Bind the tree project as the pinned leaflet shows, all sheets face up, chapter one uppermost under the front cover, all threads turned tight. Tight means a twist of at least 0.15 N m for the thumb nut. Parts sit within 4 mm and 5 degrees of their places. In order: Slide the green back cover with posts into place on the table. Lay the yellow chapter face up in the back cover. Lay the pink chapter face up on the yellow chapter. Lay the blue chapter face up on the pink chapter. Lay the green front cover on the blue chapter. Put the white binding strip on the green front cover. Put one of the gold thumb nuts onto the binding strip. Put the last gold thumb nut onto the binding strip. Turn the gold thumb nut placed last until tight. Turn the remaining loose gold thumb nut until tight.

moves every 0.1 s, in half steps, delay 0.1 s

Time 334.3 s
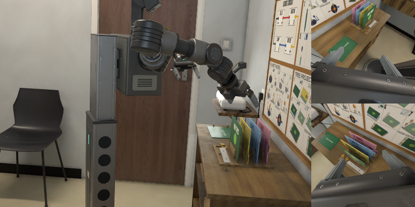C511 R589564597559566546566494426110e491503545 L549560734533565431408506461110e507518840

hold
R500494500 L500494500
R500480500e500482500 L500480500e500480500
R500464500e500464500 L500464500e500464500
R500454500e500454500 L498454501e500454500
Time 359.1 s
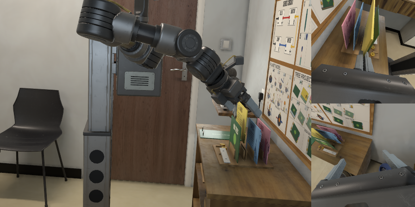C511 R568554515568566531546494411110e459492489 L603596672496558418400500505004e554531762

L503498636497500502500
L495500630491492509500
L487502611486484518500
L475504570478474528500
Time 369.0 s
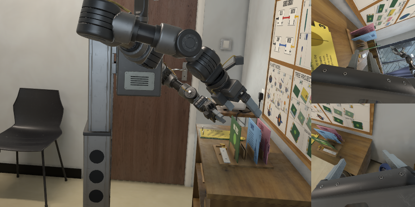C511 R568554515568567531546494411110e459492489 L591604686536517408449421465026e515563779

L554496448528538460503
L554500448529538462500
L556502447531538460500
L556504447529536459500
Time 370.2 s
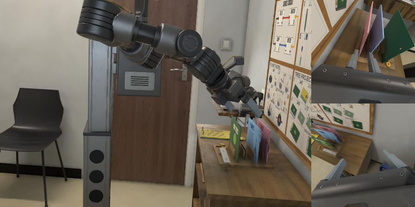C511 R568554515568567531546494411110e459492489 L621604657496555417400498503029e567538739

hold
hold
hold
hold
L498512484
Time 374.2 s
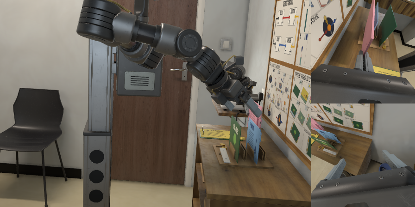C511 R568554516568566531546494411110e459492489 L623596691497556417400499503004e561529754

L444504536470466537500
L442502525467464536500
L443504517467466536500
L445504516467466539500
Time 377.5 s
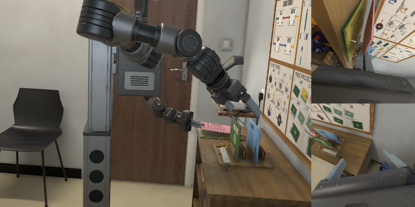C511 R568554515568566531546494411110e459492489 L569619707577506436507400499004e474574779

L499508498
L499508498
L500510500
L500510500
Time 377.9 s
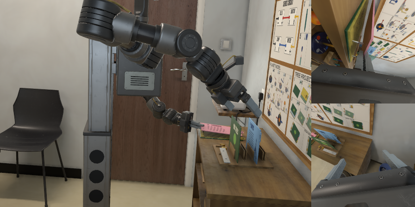C511 R568554515568566531546494411110e459492489 L569621707577506436507400499004e474574778

L500510500
L500510500
L500508500
hold
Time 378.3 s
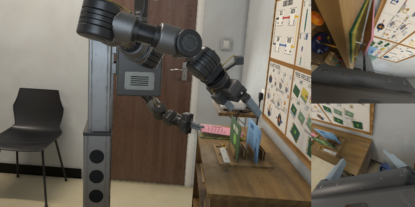C511 R568554515568566531546494411110e459492489 L569623706577506436507400499004e474576777

L500500500500500500500
hold
hold
L500498500500500500510
L498498501500500500509
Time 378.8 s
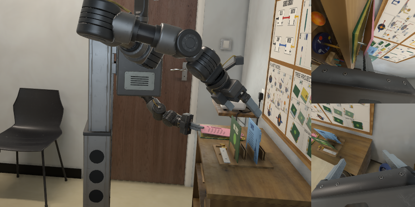C511 R568554515568566531546494411110e459492489 L569624706577507436508400499004e474576777

Le506496505
hold
hold
hold
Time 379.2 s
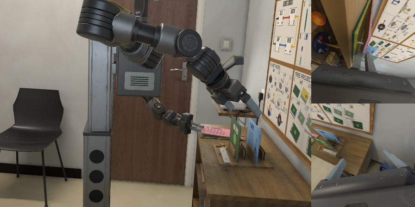C511 R568554515568566531546494411110e459492489 L568623707577507436508400499013e475575778

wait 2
L500498500500500510500
L500496500501500519500
L496496501502500523500
L491498501502500523500
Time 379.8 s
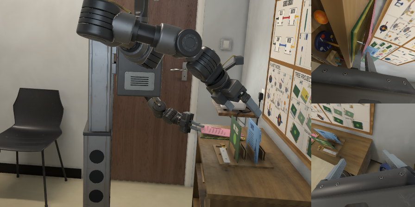C511 R568554515568566531546494411110e459492489 L568623707576513436516401499013e476573780

L484498502
L480496503502500506500
L471498501
L470498502
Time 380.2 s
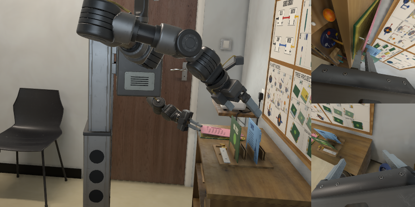C511 R568554515568566531546494411110e459492489 L565622707575521437525403497013e475569783

L474500502
L486500501
L493500500
hold
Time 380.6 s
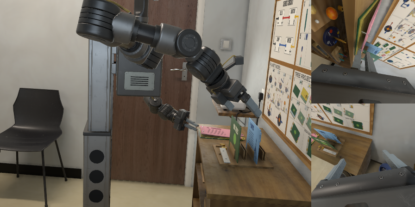C511 R568554515568566531546494411110e459492489 L561622707574521437525403497013e472567784

hold
hold
L500492503498506487500
L496484505495508476500
L495482506496508474500
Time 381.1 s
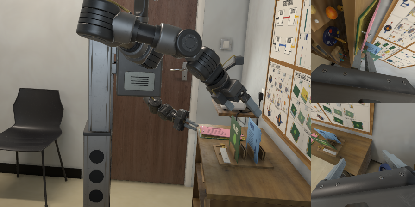C511 R568554515568566531546494411110e459492489 L560622707574519436522403497013e472567784

L498486504497506480500
L514492502499504488500
L529498496
L533502498
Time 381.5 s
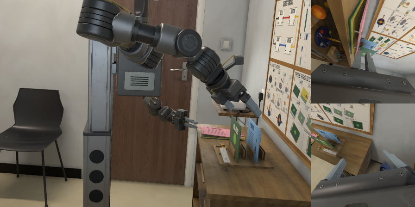C511 R568554515568566531546494411110e459492489 L561619708573506432508400499013e472569783

L527506500
L517508500
L508508497
L504504495
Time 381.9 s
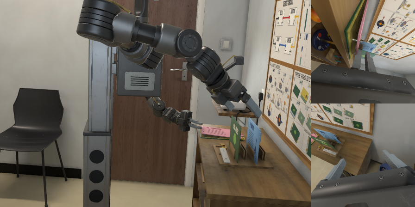C511 R568554515568567531546494411110e459492489 L566620708573506432508400499013e475571781

L504502495
L500500500
L496498505
L494496505
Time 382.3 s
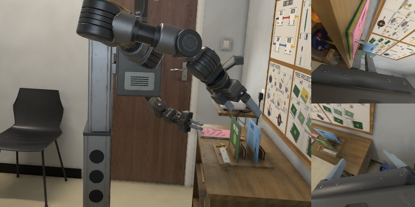C511 R568554515568566531546494411110e459492489 L567621707573506432508400499013e476572780

L497494500
hold
hold
hold
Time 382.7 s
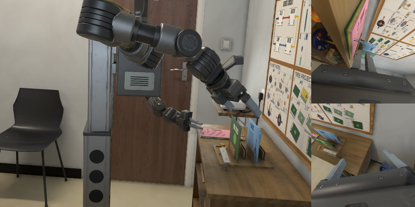C511 R568554515568566531546494411110e459492489 L566620708573506432508400499013e475571781

L496468498504504512500
L495440494509508519503
L512442479518518501500
L532464462525528477507
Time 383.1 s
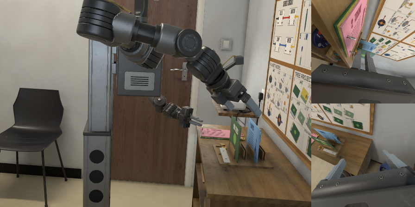C511 R568554515568566531546494411110e459492489 L566614707571513430514401496013e476565785

L547476453527536463500
L550480454528538460503
L549480455527538458500
L544480455527538458503
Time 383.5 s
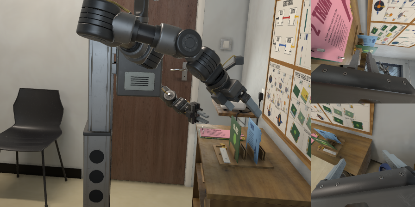C511 R568554515568567531546494411110e459492489 L574608699557513419490403478023e487565785

L546480454529538459500
L547482453529536459500
L547486453528536460500
L545492453528538460500
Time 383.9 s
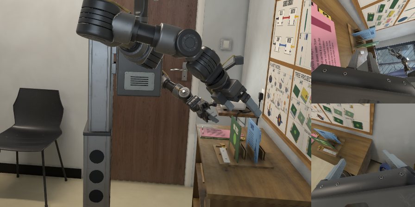C511 R568554515568566531546494411110e459492489 L583604689538516409456417467026e504566781

L546494451529538459500
L547496449528536460503
L547500446528536460500
L547502446529536459500
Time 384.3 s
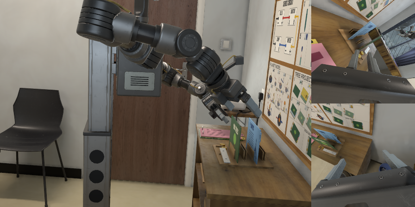C511 R568554515568567530546493411110e459492489 L592603679520525405426440469026e524564774

L547504446529536459500
L547504446528536460500
L547506446528538460500
L547506449528536460500
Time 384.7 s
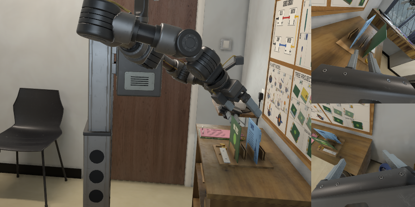C511 R568554515568567530546494411110e459492489 L602604668505539408407470482029e544556762

L543504457526530464500
L532504466520524473500
L521502477514516482500
L512502486509510489500
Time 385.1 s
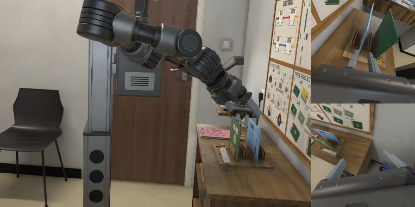C511 R568554515568567531546494411110e459492489 L610605659497554416400495500029e559547749

hold
L502500499
hold
hold
hold
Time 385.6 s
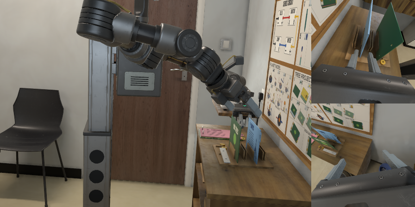C511 R568554515568566531546494411110e459492489 L612605657496557418400500505029e562545746

L500510483
L499520468
L498526460
L500524466
L498518474
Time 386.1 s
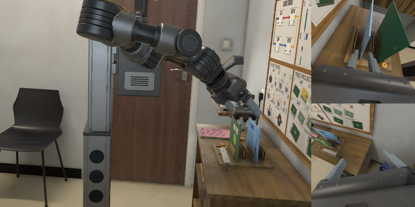C511 R568554515568566531546494411110e459492489 L612608652496557418400500505029e563547742

L498512484
L499506491
hold
hold
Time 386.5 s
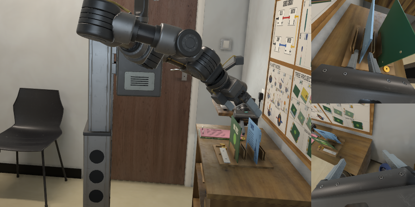C511 R568554515568566531546494411110e459492489 L612611648496557418400500505029e563549738

L500500500500500500472
hold
hold
hold
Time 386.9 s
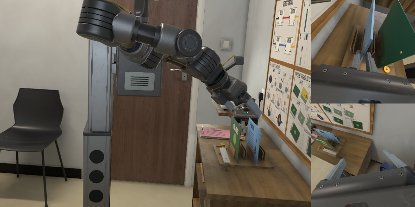C511 R568554515568566531546494411110e459492489 L612611648496557418400500505010e563549738

hold
hold
L501480514
L501462532
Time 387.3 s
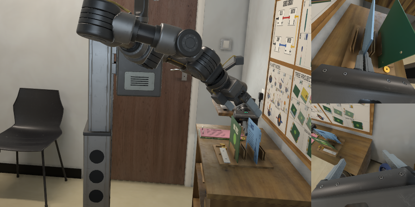C511 R568554515568566531546494411110e459492489 L612611648496557418400500505004e563549738

L501448542
L501450546
L501454559
L503460569
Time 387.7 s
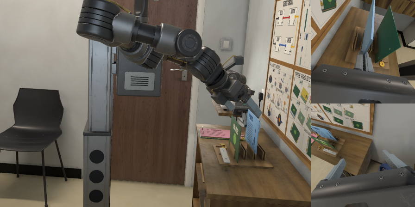C511 R568554515568566531546494411110e459492489 L612602657496558418400500505004e562544745

L502470568
L502478553
L500490530
hold
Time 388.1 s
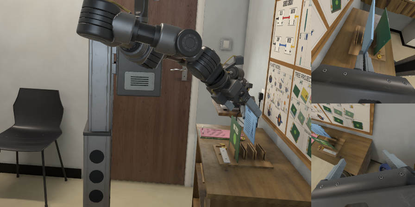C511 R568554515568566531546494411110e459492489 L612596669496557418400500505004e559538753

hold
hold
hold
L502500550
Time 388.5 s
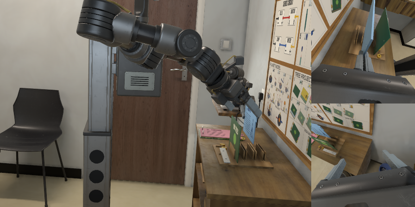C511 R568554515568566531546494411110e459492489 L612596669496557418400500505004e559538754

L504498601
L502498632497496502500
L493500624493494508500
L479502597484484519500
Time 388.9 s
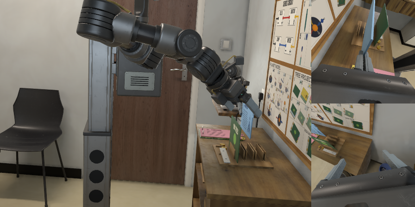C511 R568554515568566531546494411110e459492489 L613596688497556418400499503004e555535760

L464502563474474529500
L454504536470466537500
L452504523468464538500
L453504517467464536500
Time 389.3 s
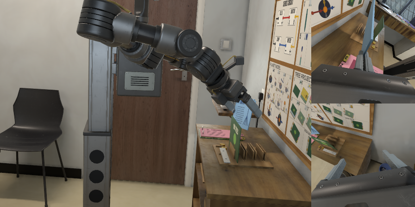C511 R568554515568566531546494411110e459492489 L606596700503542409403478486004e544541771

L453506517465466538500
L455506513467466536500
L455508513467466536500
L455510510467464536500
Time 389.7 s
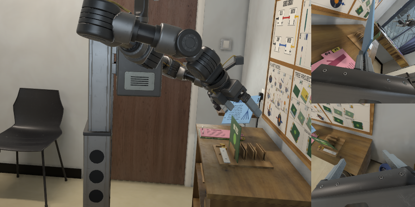C511 R568554515568566531546494411110e459492489 L597598703518524405418449472004e525553779

L454514511465466538500
L454516509465466538500
L455518506468466538500
L455520503468464538500
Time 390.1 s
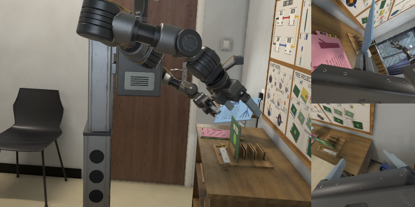C511 R568554515568566531546494411110e459492489 L588601706537510408443424470004e505563783

L455522503467464536500
L455524503467466536500
L455526503467466536500
L455526503467466536500
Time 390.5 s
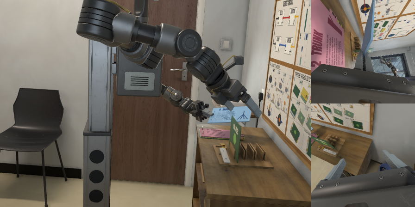C511 R568554515568566531546494411110e459492489 L579605706557503418473406478004e487569783

L455528503469466535500
L457536502470468534500
L464542501476472528500
L478542501485484516500
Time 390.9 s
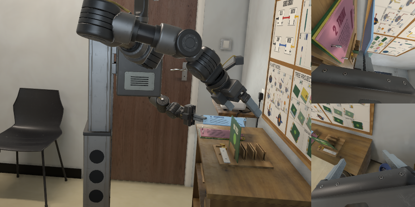C511 R568554515568566531546494411110e459492489 L570612707574504433501400495004e472573779

L493538500
L500528500
L500516500500500500500
L500506500
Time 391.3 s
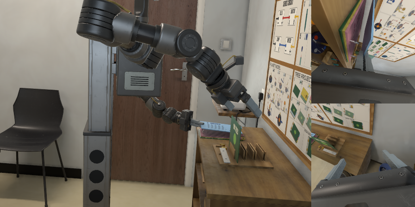C511 R568554515568567531546494411110e459492489 L568619707577505436506400500004e467577775

hold
hold
hold
hold
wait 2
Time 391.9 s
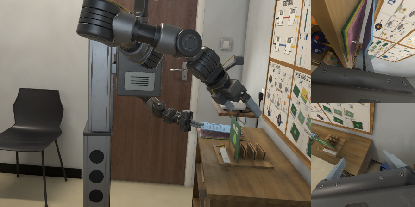C511 R568554515568566531546494411110e459492489 L568619707577505436506400500004e467577775

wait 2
L500502500502500499500
L500506500
L498508501
L498508501
L500510500
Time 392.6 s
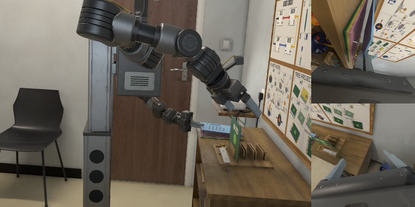C511 R568554515568566531546494411110e459492489 L568620707577505436506400499004e468578775

L500510500
L500508500
L500508500
L500508500
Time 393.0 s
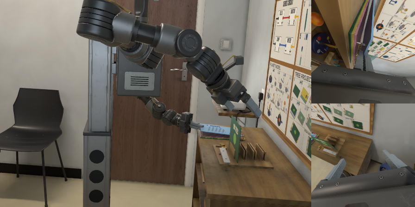C511 R568554515568566531546494411110e459492489 L568622707577505436506400500004e468579774

hold
hold
hold
hold
L500506500
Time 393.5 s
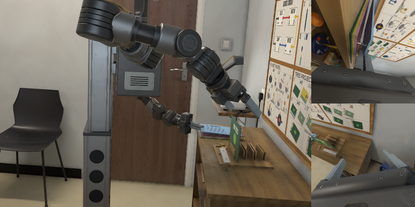C511 R568554515568566531546494411110e459492489 L568622707577504436505400500004e468579773

L503506500
L502504503
L501504504
L497504502
L493504500
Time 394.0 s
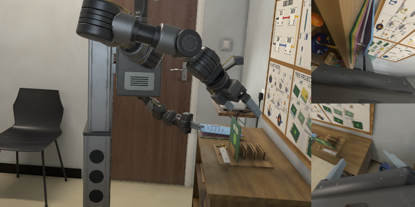C511 R568554515568566531546494411110e459492489 L569622708577504436505400500004e468579774

L493504498
L495506496
L499506496
L502504496
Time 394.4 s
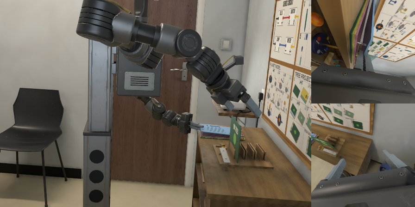C511 R568554515568566531546494411110e459492489 L568622707577504437505400500004e468579774

L502506499
hold
L500506503
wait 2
L500498503
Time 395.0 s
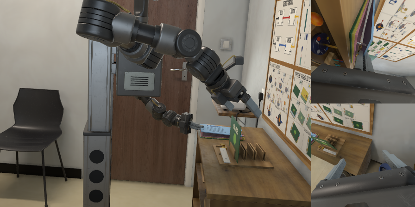C511 R568554515568566531546494411110e459492489 L568622707577504436505400500004e468579773

L498490501
L497486502
L497486502500502500500
L498488501
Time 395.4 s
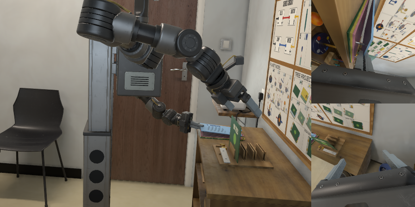C511 R568554515568567531546494411110e459492489 L568621707577505436506400499004e467578775

L501492502500500500500
hold
hold
hold
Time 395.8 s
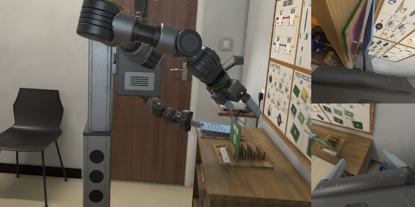C511 R568554515568567531546494411110e459492489 L568619708577506436507400499004e467577776

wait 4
L500500500
L500502497500500497500
L500506497
L502508499
L500510500
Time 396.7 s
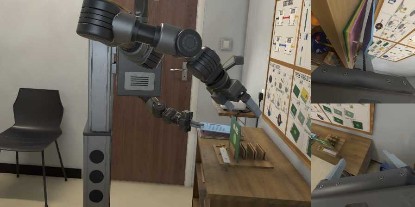C511 R568554515568566531546494411110e459492489 L568620707577505436506400499004e468578775

L500510500
L498508501
L500508500
L500508500
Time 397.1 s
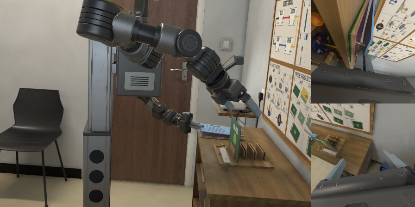C511 R568554515568566531546494411110e459492489 L568622708577505436506400499004e468579774

hold
hold
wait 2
L500506500
L502506499
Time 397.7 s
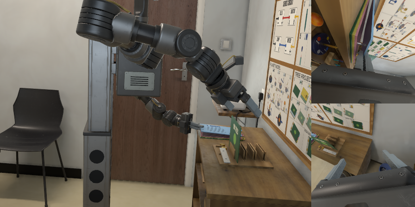C511 R568554515568566531546494411110e459492489 L568622707577504436505400499004e468579774

hold
L499504496
L496504498
L494504499
L495506504
L496504505
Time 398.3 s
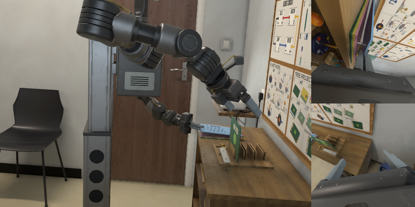C511 R568554515568566531546494411110e459492489 L568622707577504436505400499004e468579774

L499506506
L502506503
hold
L498504501
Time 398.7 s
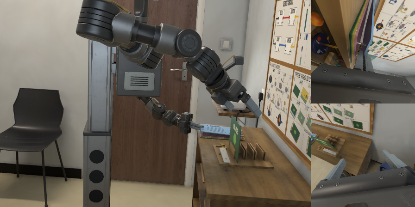C511 R568554515568566531546494411110e459492489 L568622708577504436505400499004e468579774

L499504498
hold
hold
hold
L497496500
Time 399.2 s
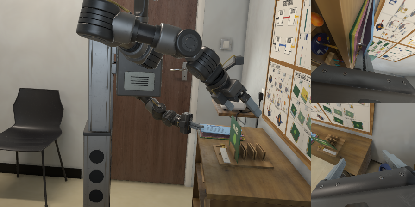C511 R568554515568566531546494411110e459492489 L568622708577504436505400499004e468579774

L497490500
L498484501
L498486501500500500500
L499490498
